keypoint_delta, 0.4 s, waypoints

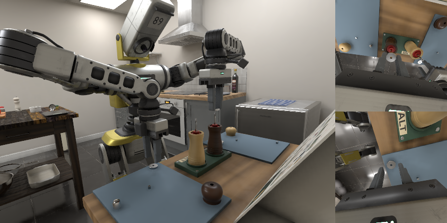R -58 237 515, 1 100 0, 67 -1 -74, 40. L 154 100 580, 0 100 0, -78 0 -63, 26. Base. Camera 284, -1 19 98, 100 5 0

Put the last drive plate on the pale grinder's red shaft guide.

R500512500501500499500500499 L500505501503499504495499495 B500500500
